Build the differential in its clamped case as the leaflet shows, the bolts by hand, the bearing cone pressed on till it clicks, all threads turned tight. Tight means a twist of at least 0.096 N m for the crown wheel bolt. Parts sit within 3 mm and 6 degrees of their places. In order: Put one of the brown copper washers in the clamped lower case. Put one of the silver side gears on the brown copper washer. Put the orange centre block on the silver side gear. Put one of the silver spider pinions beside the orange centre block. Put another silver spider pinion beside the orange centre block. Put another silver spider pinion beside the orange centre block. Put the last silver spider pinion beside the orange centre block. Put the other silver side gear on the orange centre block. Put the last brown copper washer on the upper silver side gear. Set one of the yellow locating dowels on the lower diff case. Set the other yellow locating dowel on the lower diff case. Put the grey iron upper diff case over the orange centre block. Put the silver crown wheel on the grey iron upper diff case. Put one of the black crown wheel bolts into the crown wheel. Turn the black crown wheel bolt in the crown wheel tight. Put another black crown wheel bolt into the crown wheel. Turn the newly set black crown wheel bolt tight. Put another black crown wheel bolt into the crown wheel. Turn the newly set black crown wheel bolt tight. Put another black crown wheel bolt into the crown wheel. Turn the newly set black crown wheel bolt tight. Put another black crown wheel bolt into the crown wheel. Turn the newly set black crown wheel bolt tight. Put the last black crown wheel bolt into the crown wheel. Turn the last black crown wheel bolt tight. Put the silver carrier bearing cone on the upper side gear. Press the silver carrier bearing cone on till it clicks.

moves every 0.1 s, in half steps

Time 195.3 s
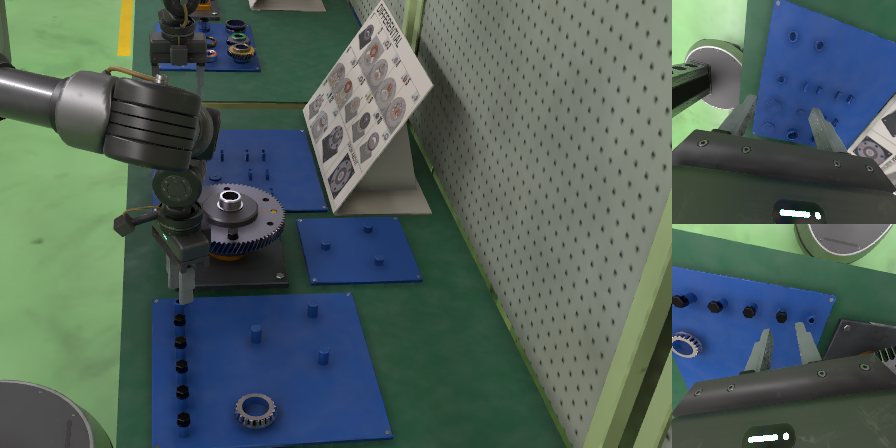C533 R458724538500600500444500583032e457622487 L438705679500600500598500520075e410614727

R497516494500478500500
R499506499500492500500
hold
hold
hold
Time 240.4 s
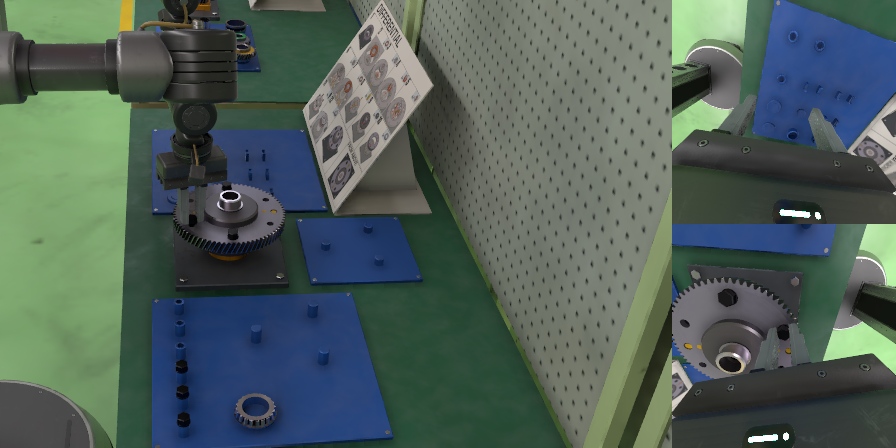C533 R457719585500600500405500467016e466622532 L438705679500600500598500520075e410615727

R500502500500626500500
R500502500500626500500e500502500
R500502500500630500500e498494504
R500502500500628500500
R500502500500628500500e500510497
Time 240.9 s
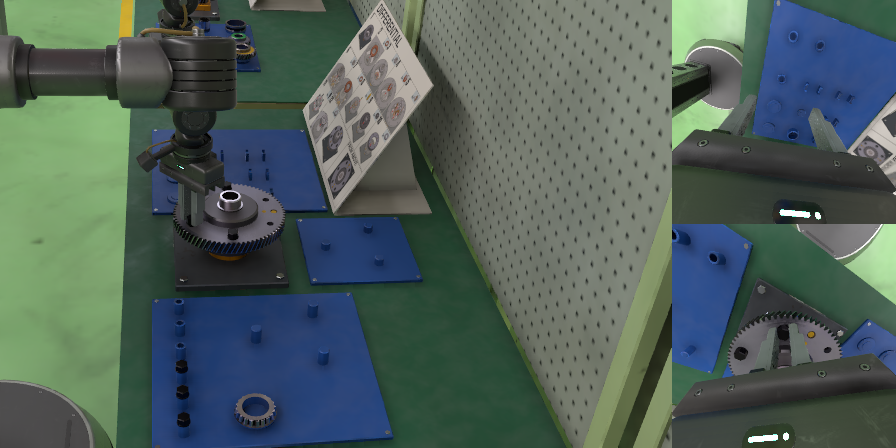C533 R456719585500600500430500571016e466624531 L438705679500600500598500520075e410615727

R500502500500626500500e498496507
R500502500500628500500
R500502500500626500500e500510497
R500502500500628500500e498498504
R500502500500628500500e500496503
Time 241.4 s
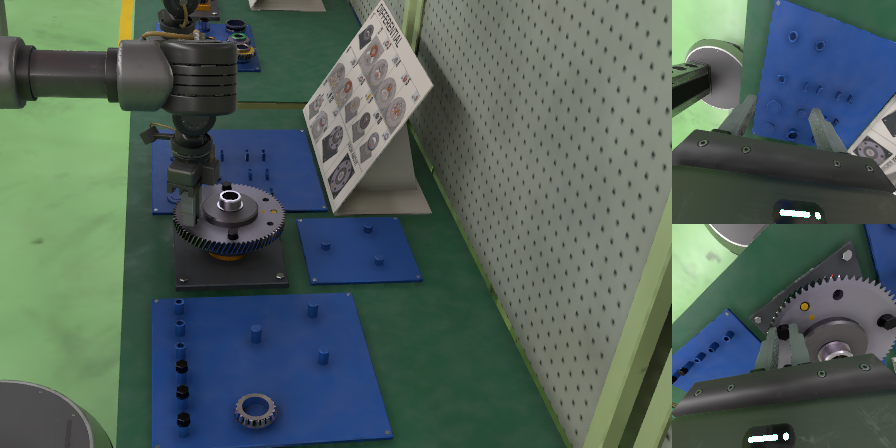C533 R456719585500600500534500594016e466624531 L438705678500600500598500520075e410615727

R500502500500628500500
R500502500500626500500e500496503
R501502499500628500500e500490503
R500502500500626500500
R500502500500628500500e502506496
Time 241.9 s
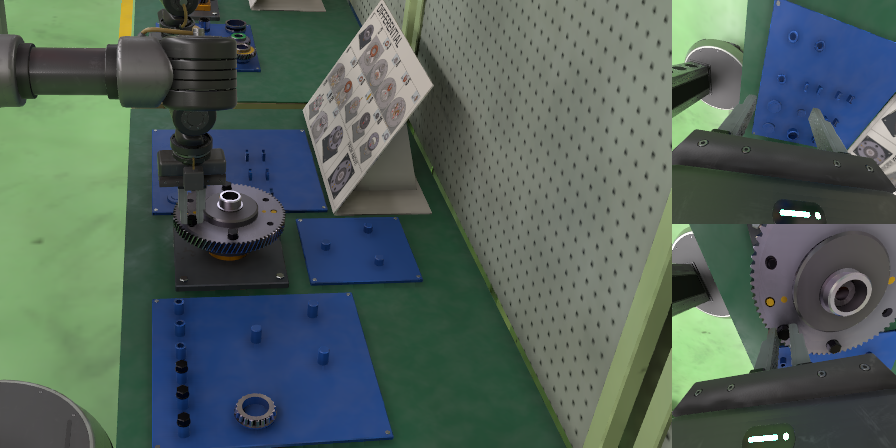C533 R457719585500600500599500510016e466624531 L438705679500600500598500520075e410615727

R500502500500624500500e501498499
R500502500500604500500
R500502500500580500500e502504496
R500502500500550500500
R500502500500526500511
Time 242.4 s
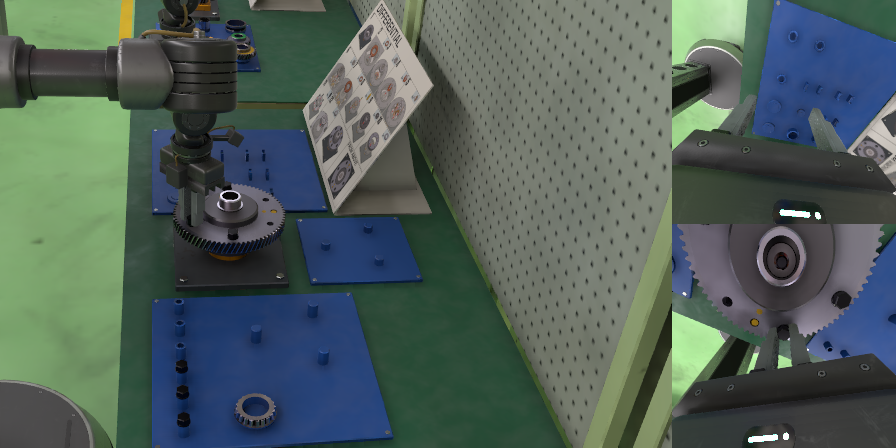C533 R457719585500600500576500435016e466624531 L438705678500600500598500520075e410615727

hold
hold
hold
R500500500500492500500
R499500499500450500500
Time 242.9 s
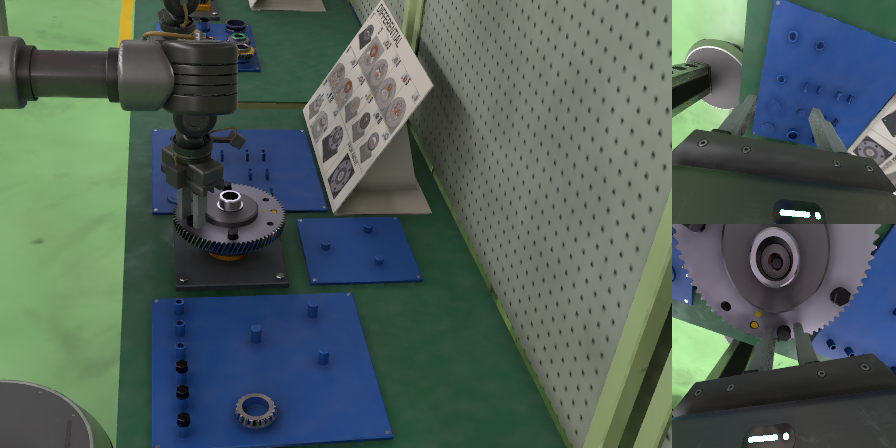C533 R457719585500600500574500433027e466625531 L438705679500600500598500520075e410615727

R499500499500404500500
R500498500500378500500e498478510
R500498500500372500500
R500498500500372500500
R499500499500372500500e497478511
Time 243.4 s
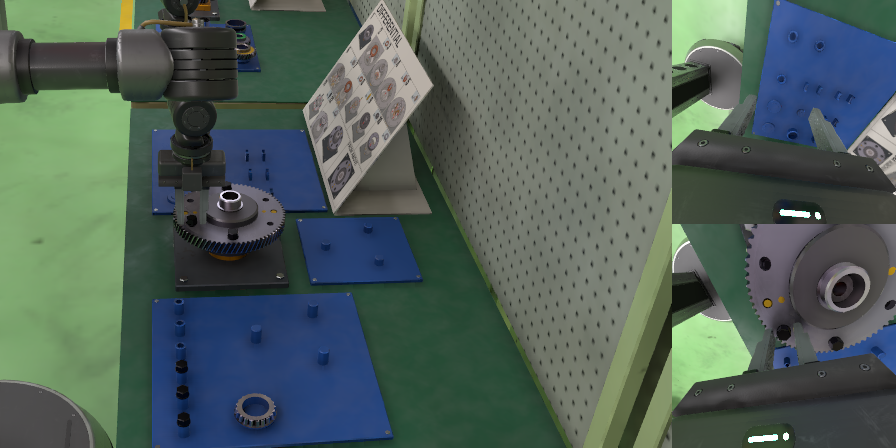C533 R456719585500600500597500525027e465621533 L438705679500600500598500520075e410615727

R500500500500374500500
R500500500500374500500
R500500500500374500500e497478508
R501500499500374500500
R500500500500372500500
